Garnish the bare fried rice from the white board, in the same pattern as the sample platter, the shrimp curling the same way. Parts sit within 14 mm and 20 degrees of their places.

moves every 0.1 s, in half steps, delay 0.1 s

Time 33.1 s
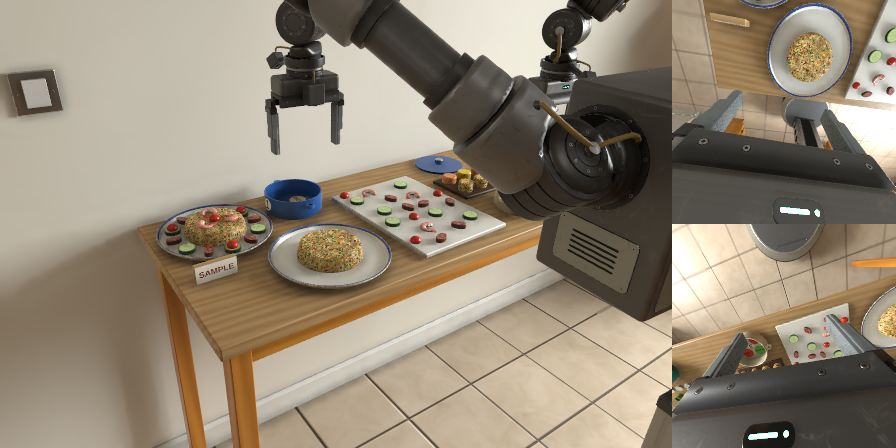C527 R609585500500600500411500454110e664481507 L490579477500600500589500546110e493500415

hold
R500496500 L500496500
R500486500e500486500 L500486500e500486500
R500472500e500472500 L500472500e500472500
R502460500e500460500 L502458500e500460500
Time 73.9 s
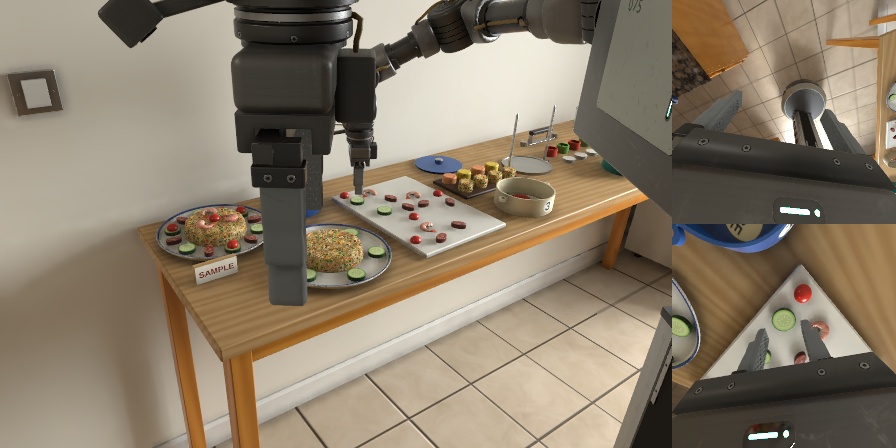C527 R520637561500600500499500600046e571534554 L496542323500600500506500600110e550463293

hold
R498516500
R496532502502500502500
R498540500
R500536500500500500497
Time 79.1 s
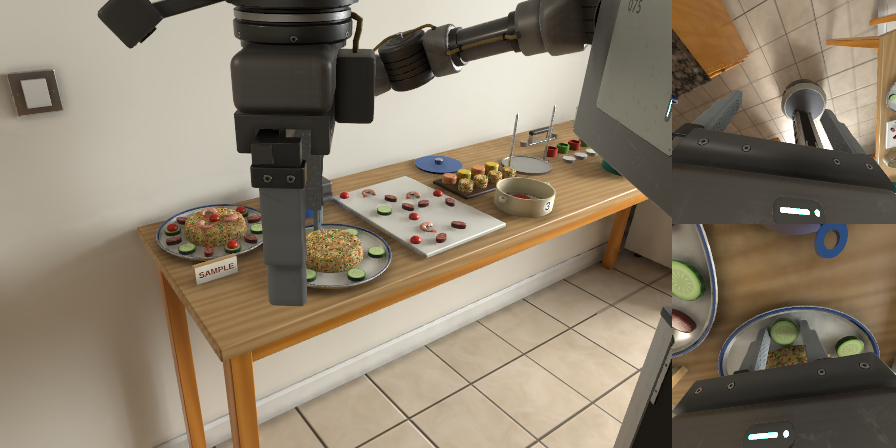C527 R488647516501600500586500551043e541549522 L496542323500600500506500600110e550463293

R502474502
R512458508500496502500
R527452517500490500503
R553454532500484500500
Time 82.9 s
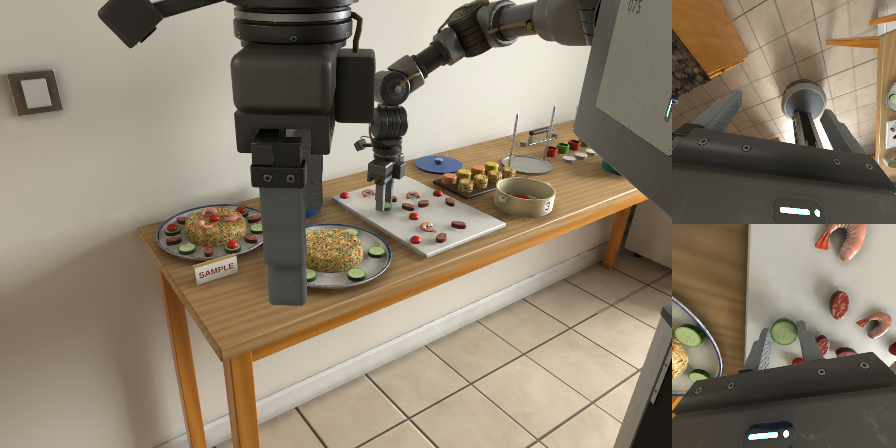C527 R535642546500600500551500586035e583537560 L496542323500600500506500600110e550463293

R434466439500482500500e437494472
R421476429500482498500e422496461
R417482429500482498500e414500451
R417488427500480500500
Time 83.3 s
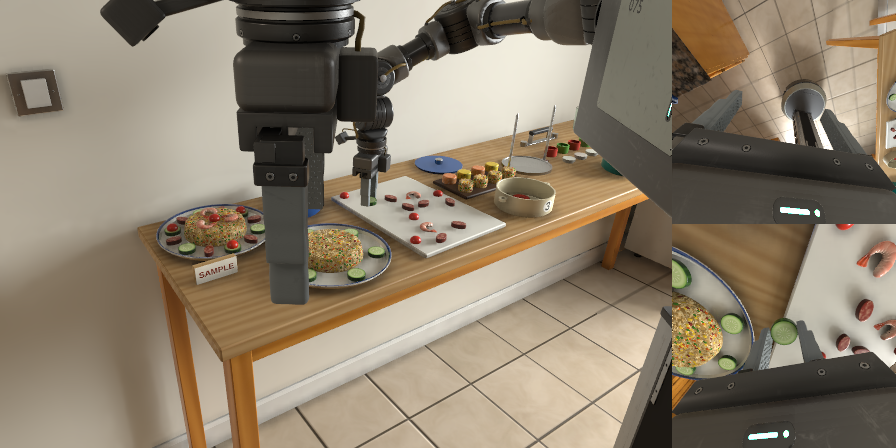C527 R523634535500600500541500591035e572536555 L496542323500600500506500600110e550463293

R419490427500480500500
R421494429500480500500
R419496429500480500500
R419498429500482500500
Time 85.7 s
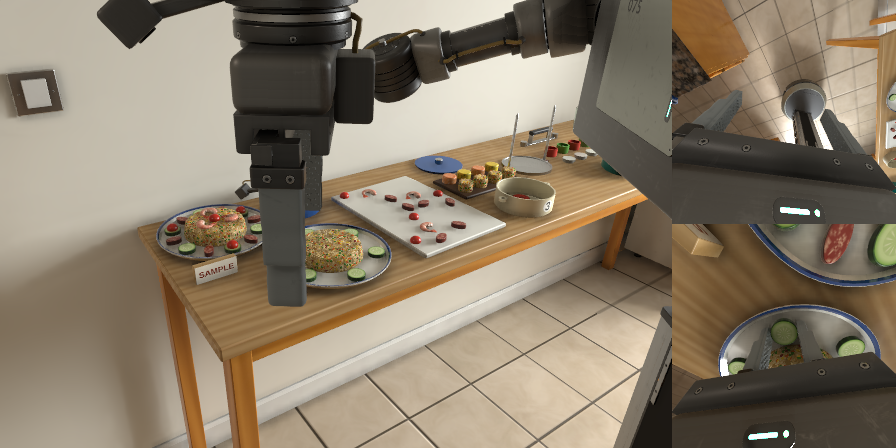C527 R476647494500600500498500600035e530548500 L496543322500600500506500600110e550463293

hold
hold
hold
hold
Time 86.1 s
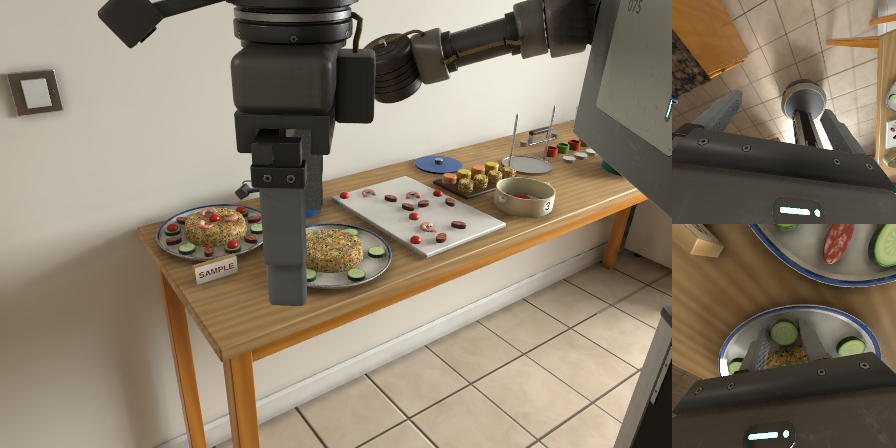C527 R476647494500600500498500600042e530548499 L496543323500600500506500600110e550463293

R500486502
R500472502
R506452504502494500500
R518438503502488500487
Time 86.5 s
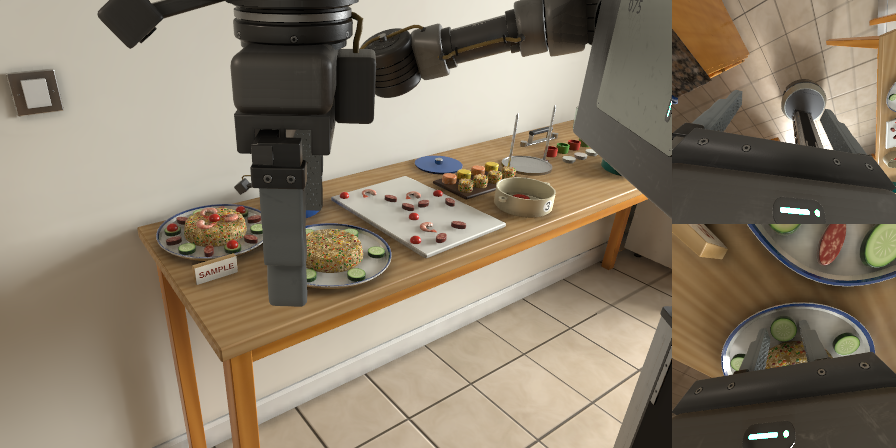C527 R476643494500600500498500600042e530546501 L496542322500600500506500600110e550463293

R546430510500480500500
R577436513498474500500
R599450518498472500500
R609466522500472498500e558470596
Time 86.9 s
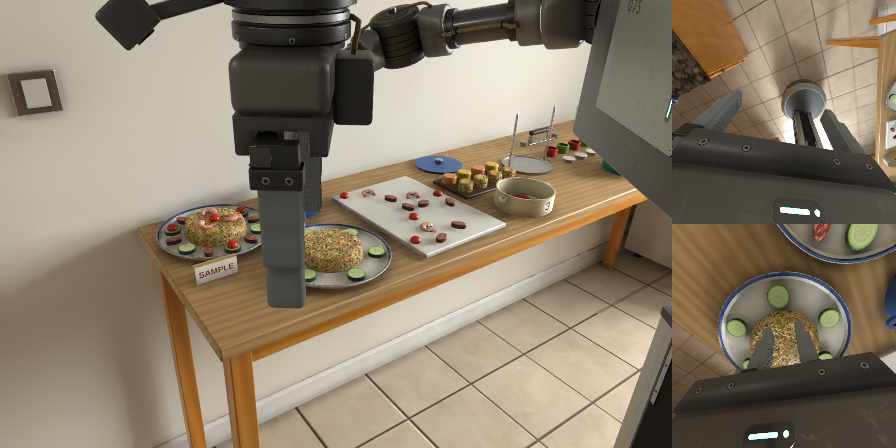C527 R487630496499600500482499598029e535537519 L496543322500600500506500600110e550463293

R613484522500472498500e559480584
R615494519500472498500e563490576
R617502519500472498500e563494568
R615506521500470498500e562498560
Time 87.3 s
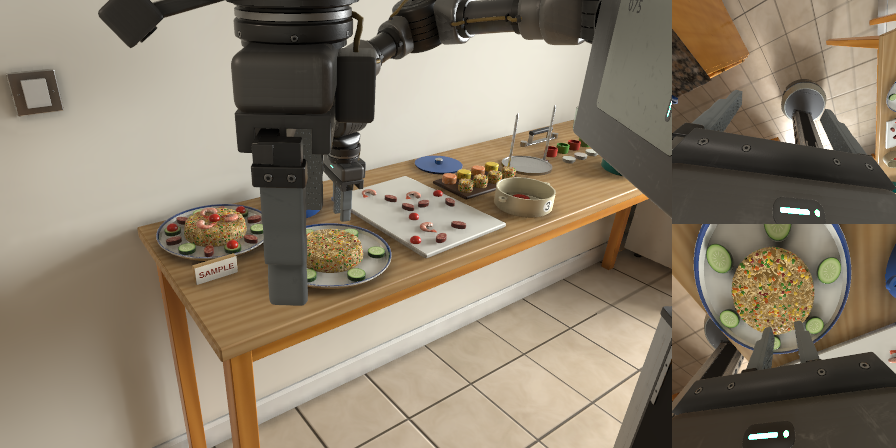C527 R510626500499600501463499593029e548532537 L496542322500600500506500600110e550463293

R615510521498470498500
R615514521498472498500
R615516521500472498500
R613520520500472498500
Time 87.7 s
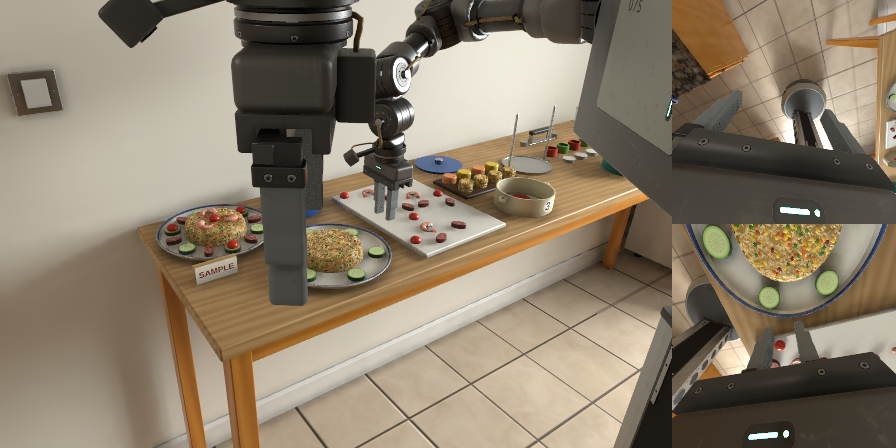C527 R534628505499600500445499583029e562533549 L496542323500600500506500600110e550463293

R609522518500472498500
R605526518500472498500
R589524516500472500500
R571522513500472500500
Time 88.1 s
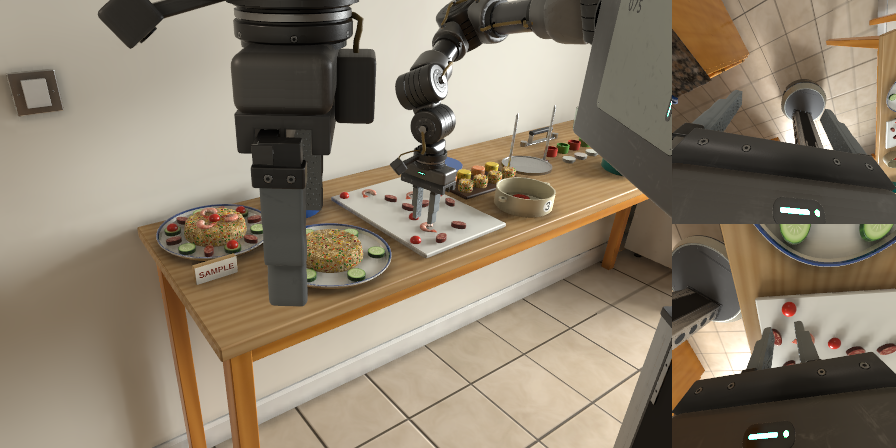C527 R556633508500600500429500570029e576535557 L496542322500600500506500600110e550463293

R546520510500478500500
R526516505500484498500
R510510502
R502504500500496500500
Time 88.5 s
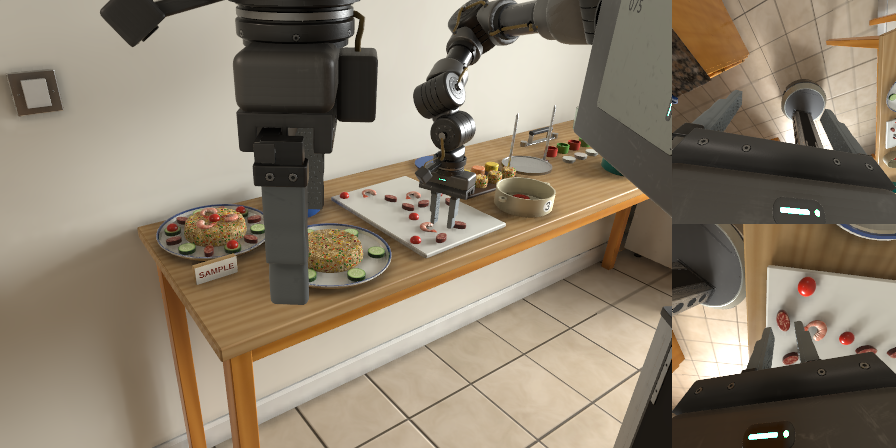C527 R565637510500600500419500559029e584537560 L496542323500600500506500600110e550463293

hold
hold
hold
R502518500498498500500
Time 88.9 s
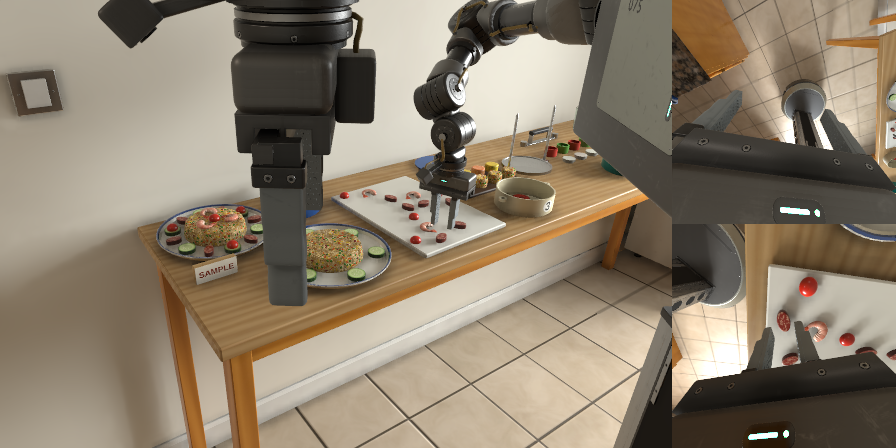C527 R565637510500600500419500558029e584537560 L496542323500600500506500600110e550463293

R502534500498496500500e496512494
R502542500
R498536500500500500497
R500524500500500500496
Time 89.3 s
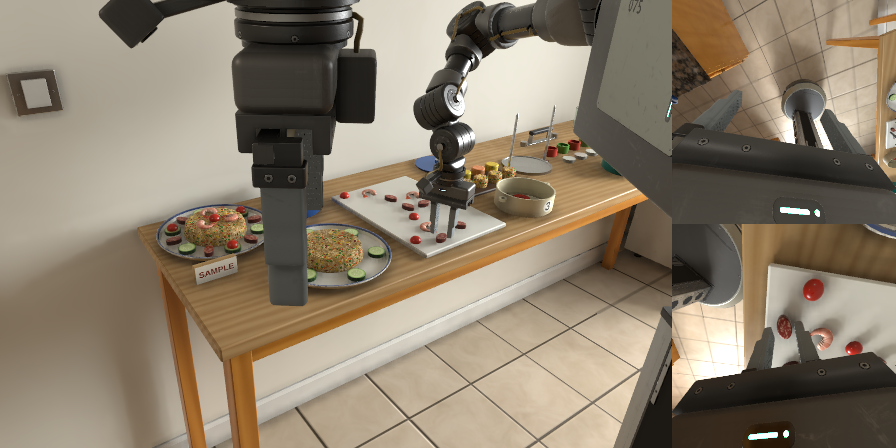C527 R565644510500600500418500557029e583539559 L496542323500600500506500600110e550463293

R500512500
R500504500500500500497
hold
R502498498500500500497
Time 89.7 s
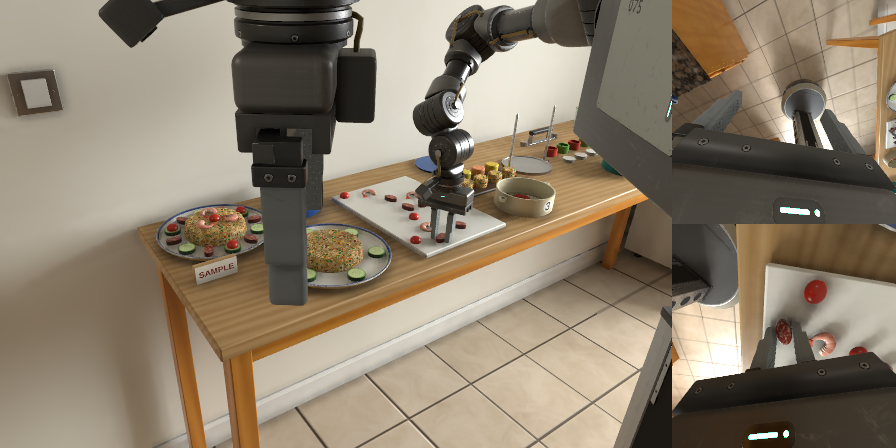C527 R565646510500600500418500557023e583541559 L496542323500600500506500600110e550463293

hold
R500500500500500500497
hold
hold
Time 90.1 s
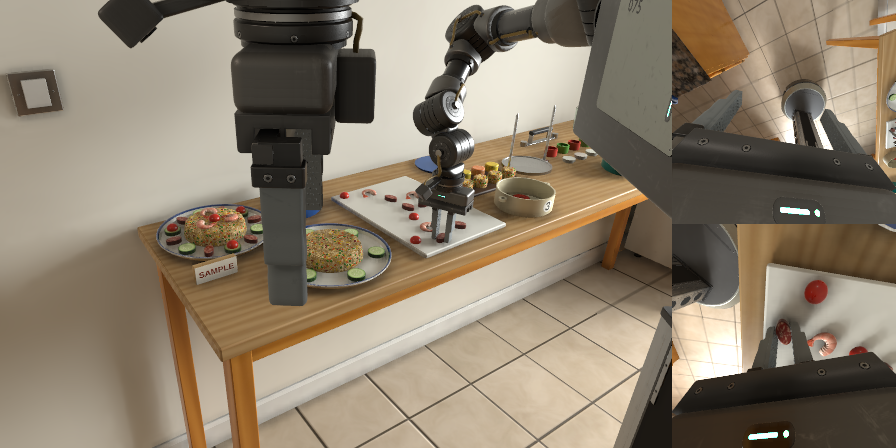C527 R565646510500600500418500557020e583541559 L496542323500600500506500600110e550463293

hold
R500488500
R498476500500498500500
R490462494500494500500
R475454485502490500500
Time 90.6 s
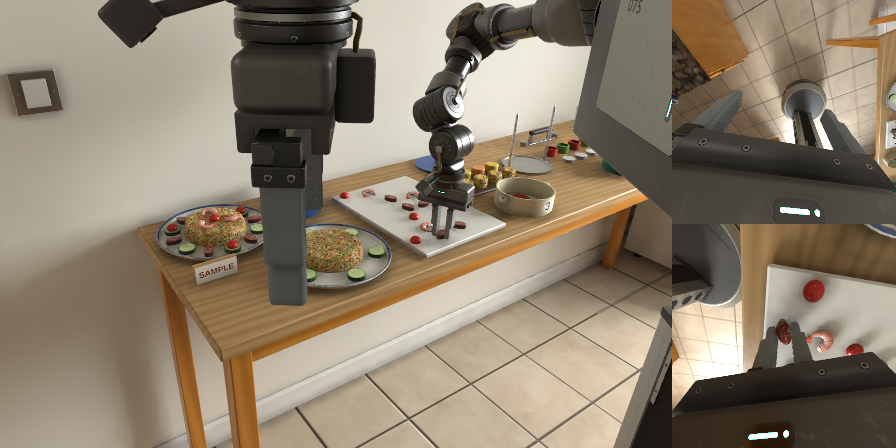C527 R565643510500600500417500556019e583540559 L496542323500600500506500600110e550463293

R451456468502486500500
R428466453500482500500
R416476445500480500500
R414482443500478500500e410492446
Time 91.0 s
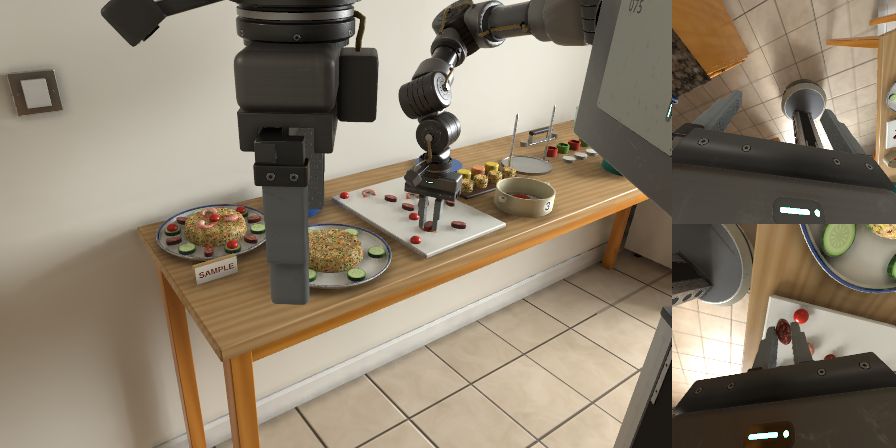C527 R554635503500600500412500547019e574538556 L496542323500600500506500600110e550463293

R414486445500478500500
R414490445500478500500
R414494443500478500500
R414496443500478500500
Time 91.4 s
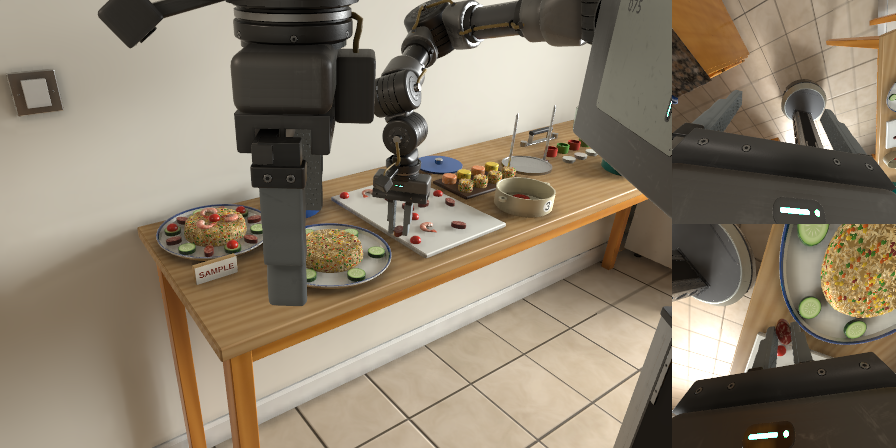C527 R536632491500600500405500532019e556537544 L496542323500600500506500600110e550463293

R414498445500478502500
R414500443500478502500
R416504445500478500500
R420506447500478500500
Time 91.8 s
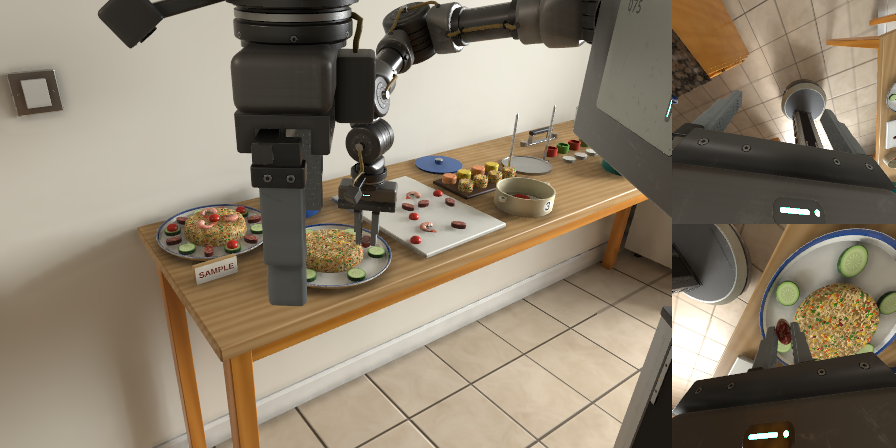C527 R518632480500600500401500516019e543537530 L496542323500600500506500600110e550463293

R430508455500480502500
R445508464500480502500
R463510477500482500500
R477510487500488500500
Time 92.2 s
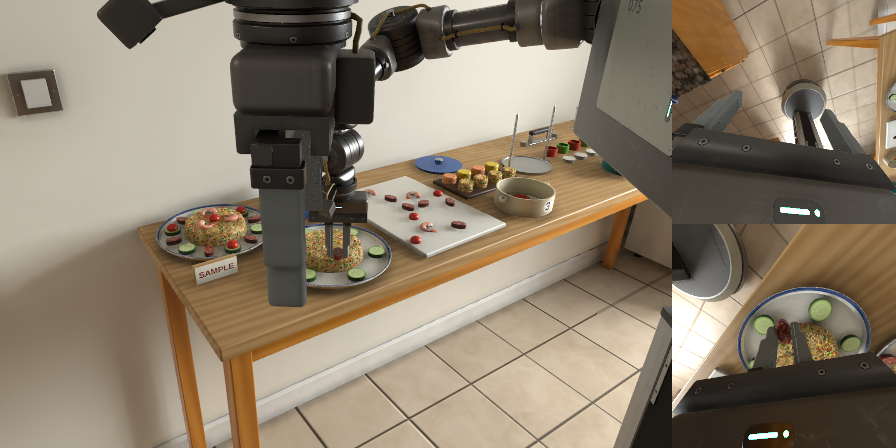C527 R504634471500600500400500501019e535538517 L496543322500600500506500600110e550463293

R492508496500494502500
hold
hold
hold
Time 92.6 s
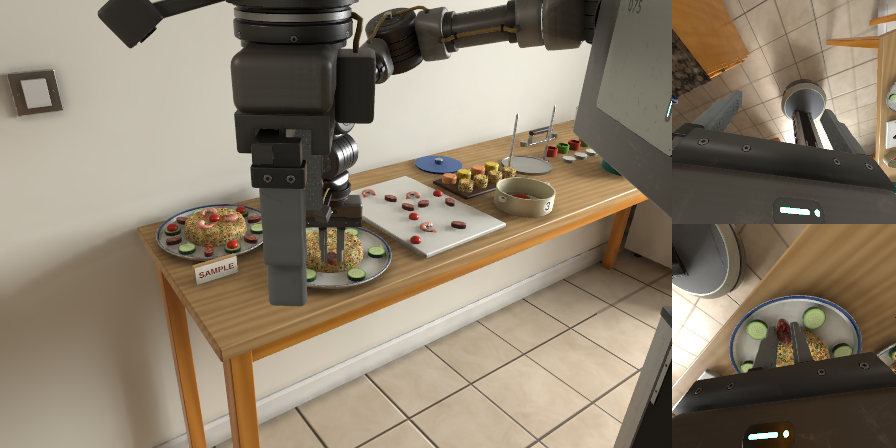C527 R502635470500600500400500497019e533538514 L496542323500600500506500600110e550463293

hold
R500526498
R500550498500500498500
R502556498
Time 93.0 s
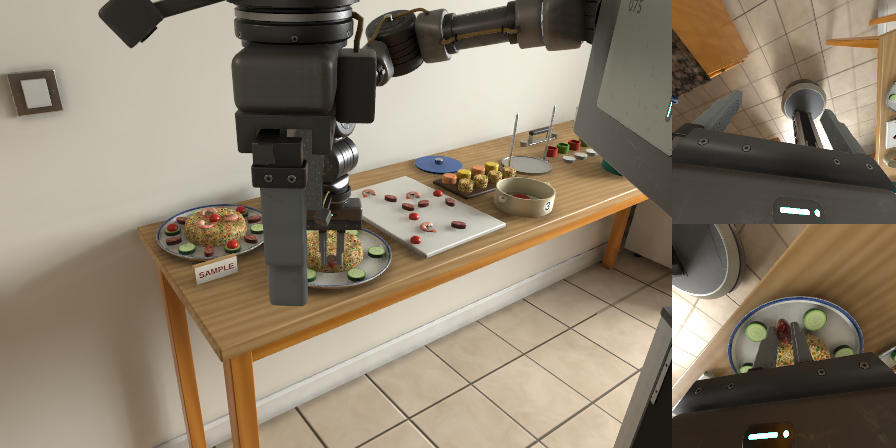C527 R502639470500600500400500497019e533539514 L496542322500600500506500600110e550463293

R500544500
R500528500
R500512500500500502507
hold
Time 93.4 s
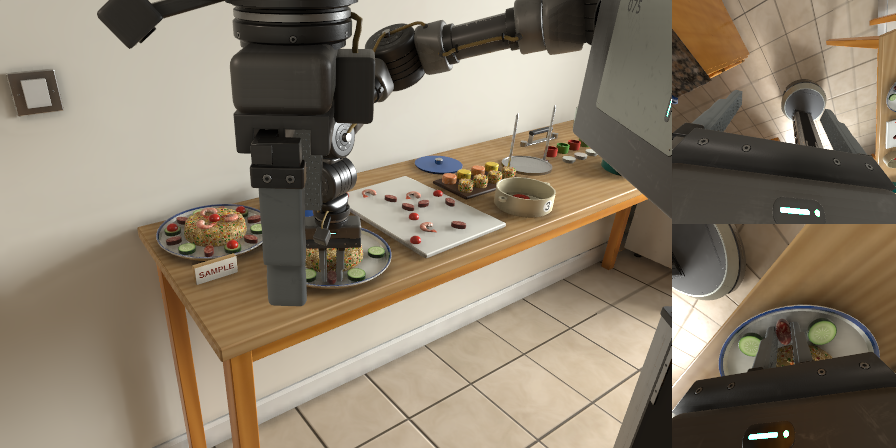C527 R502647470501600500400501497019e533545511 L496543323500600500506500600110e550463293

hold
hold
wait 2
R502492502
R502482502
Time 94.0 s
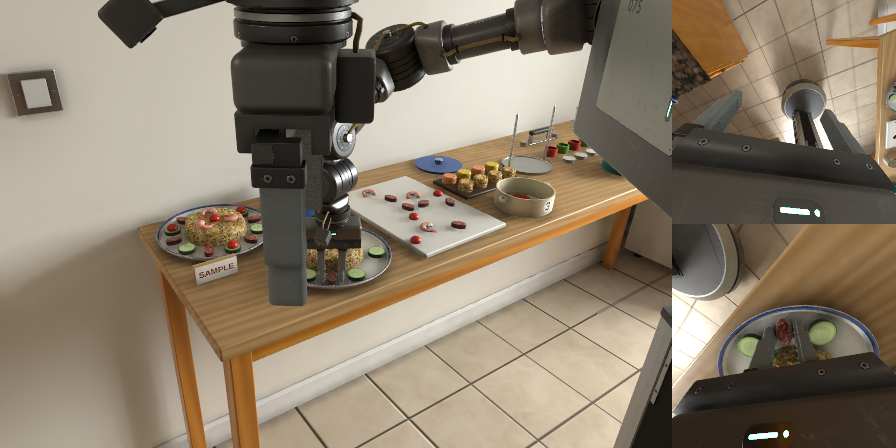C527 R502647470500600500400500497026e534545511 L496542323500600500506500600110e550463293

R502468502500508500500
R504456504500516500503
R515446513500526500500
R527444523500534498500
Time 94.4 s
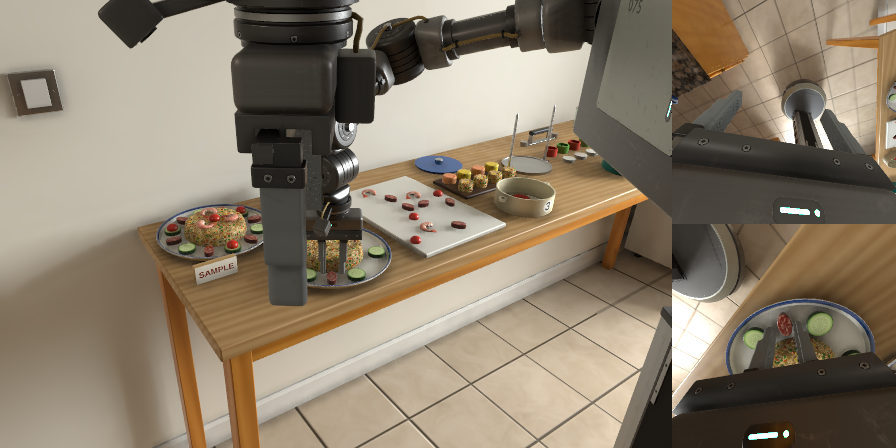C527 R503641470500600500400500503026e534542513 L496542323500600500506500600110e550463293

R541448530498538498500
R551460536500538500500e528476557
R556472542500538500500e532474559
R558478544500538498500e532470555
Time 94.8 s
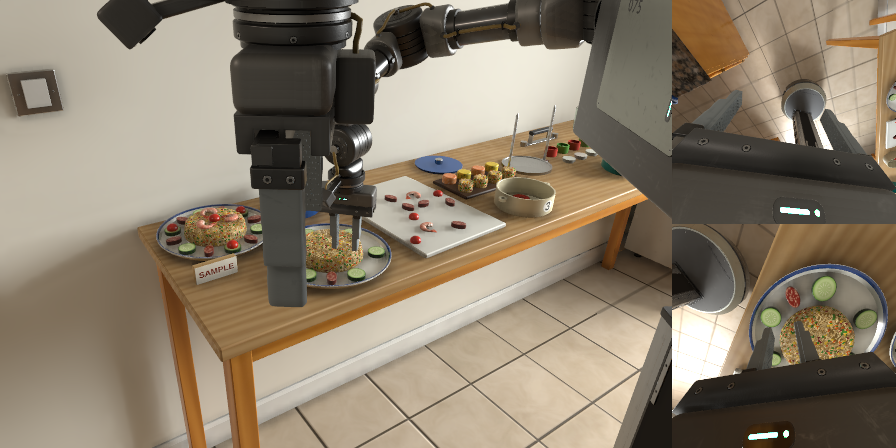C527 R510630476500600500404500528029e538537524 L496543323500600500506500600110e550464293

R560484546500538498500e536474555
R560490546500540498500
R562496546500540498500
R562496546500538500500
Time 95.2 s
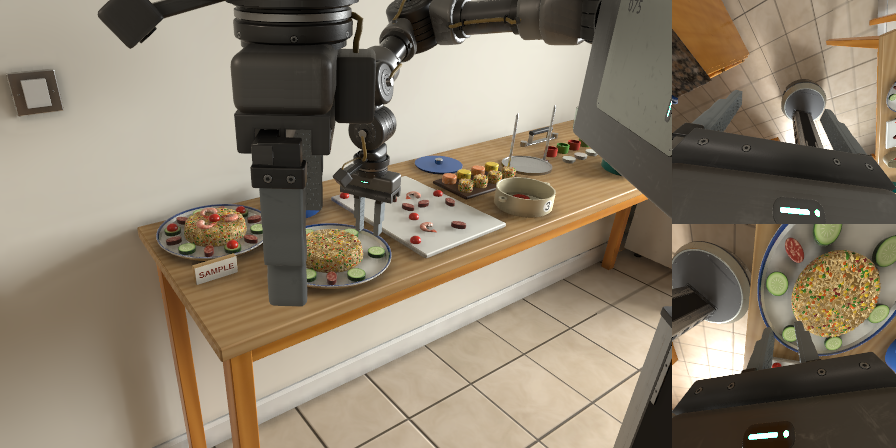C527 R523627485500600500415500553029e546532535 L496543322500600500506500600110e550463293

R562498546500538500500
R560502546500538500500
R560504546500538498500
R560504546500538498500
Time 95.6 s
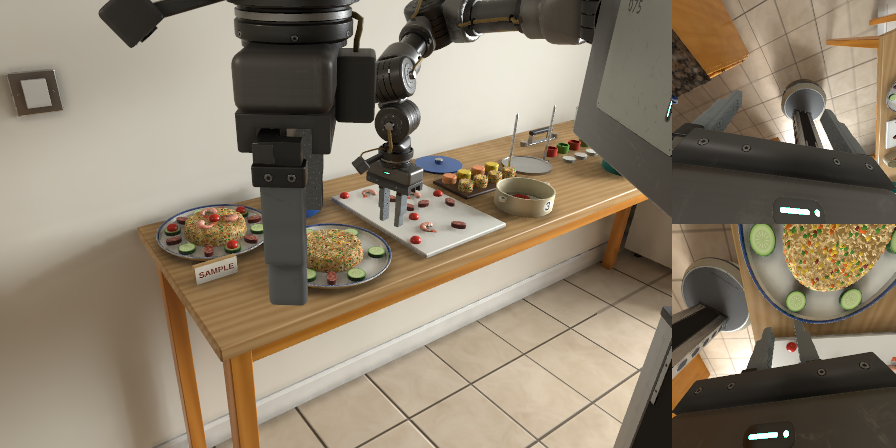C527 R535627495500600499434500575029e557533546 L496542323500600500506500600110e550463293

R562506546500538498500
R562508546502538500500
R562510546502538500500
R560510544500538500500
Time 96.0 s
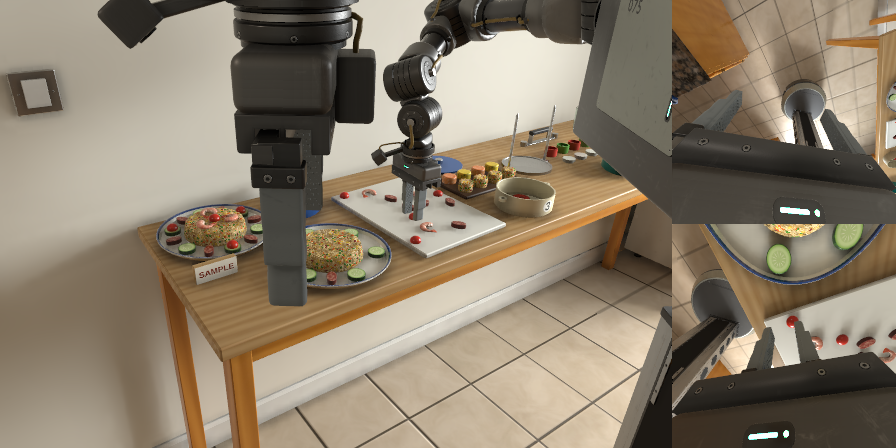C527 R548628504500600500457500590029e570533554 L496542323500600500506500600110e550463293

R560512544500538500500
R560514546500538500500
R560514546500538500500
R560514546500538500500
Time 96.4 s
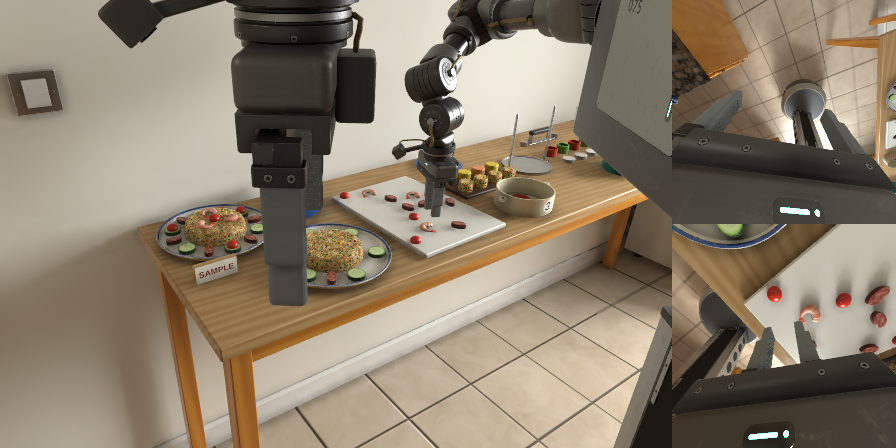C527 R560630513500600500483500599029e585533561 L496542323500600500506500600110e550463293

R560518544500538500500
R556518542500538500500
R547518536500538500500
R535516527500538500500
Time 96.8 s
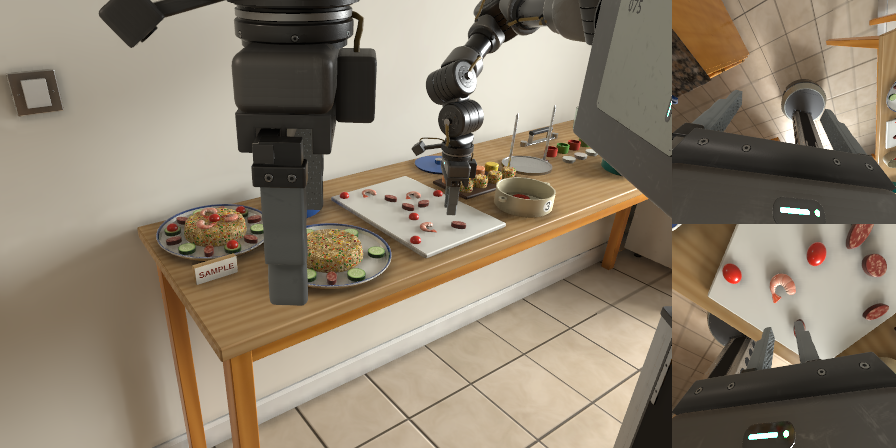C527 R573634522500600500511500599029e601531566 L496542323500600500506500600110e550463293

R523514517500530500500
R514512509500522500500
R506506504500512500500
R502502502
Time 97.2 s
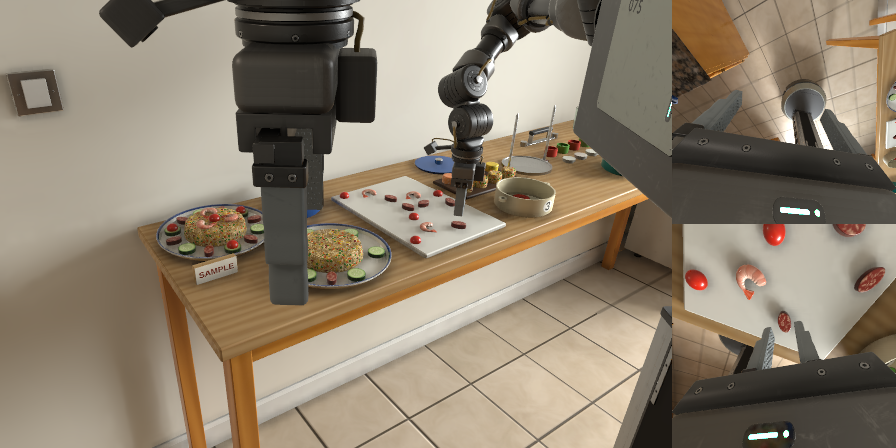C527 R578637527500600500532500595029e607529567 L496542323500600500506500600110e550463293

hold
hold
hold
R500518498500502500500
R500534496500504500500
